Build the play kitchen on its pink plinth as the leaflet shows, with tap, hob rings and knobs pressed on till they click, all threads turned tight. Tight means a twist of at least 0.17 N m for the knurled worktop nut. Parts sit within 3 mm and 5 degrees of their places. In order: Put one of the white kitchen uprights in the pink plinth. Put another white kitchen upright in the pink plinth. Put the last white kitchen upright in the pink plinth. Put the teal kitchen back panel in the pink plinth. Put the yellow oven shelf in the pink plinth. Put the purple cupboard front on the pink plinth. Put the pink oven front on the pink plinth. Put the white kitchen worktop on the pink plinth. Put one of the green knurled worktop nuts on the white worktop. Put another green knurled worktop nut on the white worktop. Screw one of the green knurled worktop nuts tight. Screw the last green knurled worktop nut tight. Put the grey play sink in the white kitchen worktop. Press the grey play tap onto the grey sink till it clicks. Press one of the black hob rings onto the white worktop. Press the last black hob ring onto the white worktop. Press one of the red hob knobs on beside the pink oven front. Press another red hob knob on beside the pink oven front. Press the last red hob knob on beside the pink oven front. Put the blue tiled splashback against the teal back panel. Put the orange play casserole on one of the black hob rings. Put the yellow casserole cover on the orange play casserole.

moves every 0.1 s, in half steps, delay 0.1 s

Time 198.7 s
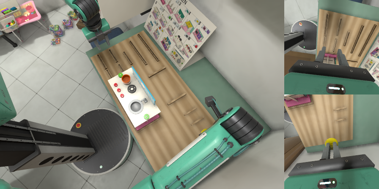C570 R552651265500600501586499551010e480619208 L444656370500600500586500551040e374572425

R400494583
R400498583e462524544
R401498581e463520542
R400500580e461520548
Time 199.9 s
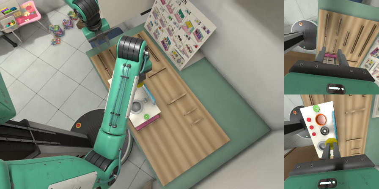C570 R486648320500600500586500551010e462629236 L444656370500600500586500551040e374572425

R440542547e471504528
R465552526
R487548508
R497528498
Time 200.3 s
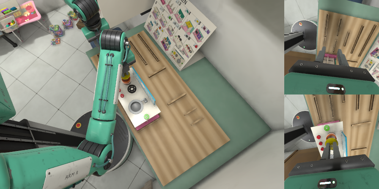C570 R472656331500600500586500551010e456629243 L444656370500600500586500551040e374572425

R501508496
hold
hold
hold
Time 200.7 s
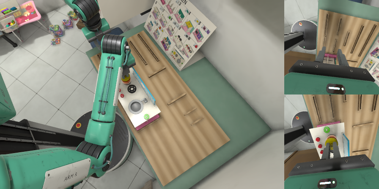C570 R472660331500600501586500551010e455630242 L444656370500600500586500551040e374572425

R500498497
R501498496
hold
hold
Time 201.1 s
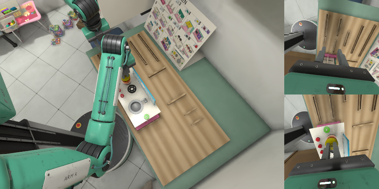C570 R472660331500600501586500551010e455630242 L444656370500600500586500551040e374572425

hold
R501504496
R501508496
R501508496
R500508497
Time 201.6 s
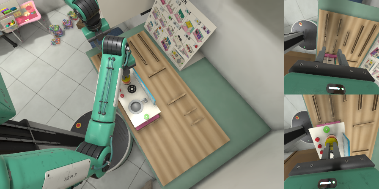C570 R472661331500600501586500551010e455630241 L444656370500600500586500551040e374572425

R500510497
R498508496
R498504496
hold
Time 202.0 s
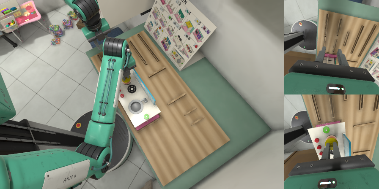C570 R472663331500600501586500551010e454630241 L444656370500600500586500551040e374572425

hold
R500500497500500500511
hold
hold
hold
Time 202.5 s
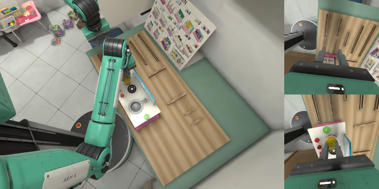C570 R472664330500600500586500551021e454630241 L444656370500600500586500551040e374572425

R502480494
R507450490
R523436472500500500507e525496496
R547444448e536494472
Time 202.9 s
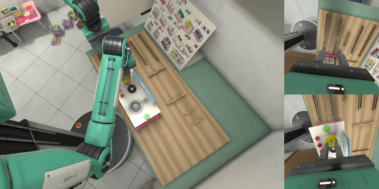C570 R473659330500600501586500551021e455630241 L444656370500600500586500551040e374572425

R568466426500500500509e539494449
R582486411e539492432
R587496405500500500508e538488423
R588498403e536484422
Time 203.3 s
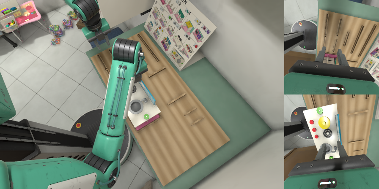C570 R487651315500600501586500551037e463629230 L444656370500600500586500551040e374572425

R587500405500500500508e535482424
R587500405e534478425
R581504413498500499506e529476434
R569514425
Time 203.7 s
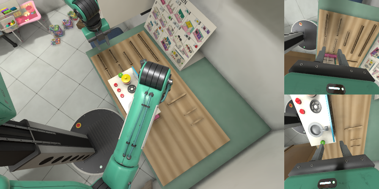C570 R507651294499600501586500551053e470624213 L444656370500600500586500551040e374572425

R548526446
R526538469
R508534489
R500516497
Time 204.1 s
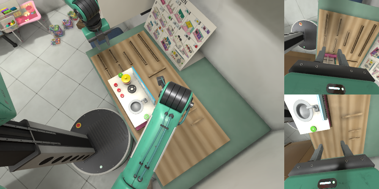C570 R518657282500600501586500551059e472621203 L444656370500600500586500551040e374572425

hold
hold
hold
hold
hold
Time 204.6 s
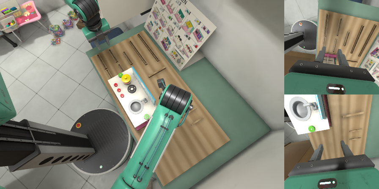C570 R519659282500600500586500551059e471621203 L444656370500600500586500551040e374572425

R497498500
hold
hold
hold
hold
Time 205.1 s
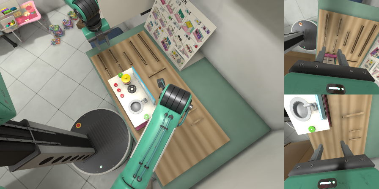C570 R518659282500600500586500551059e471621203 L444656370500600500586500551040e374572425

hold
L498498499
hold
hold
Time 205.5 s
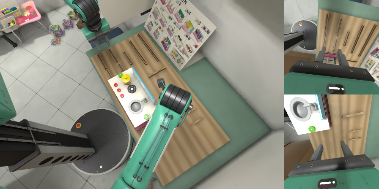C570 R518659282500600500586500551059e471621203 L444656370500600500586500551040e374572425

hold
hold
hold
hold
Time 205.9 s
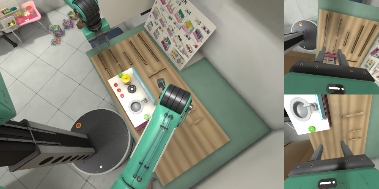C570 R518659282500600500586500551059e471621203 L444656370500600500586500551040e374572425

done
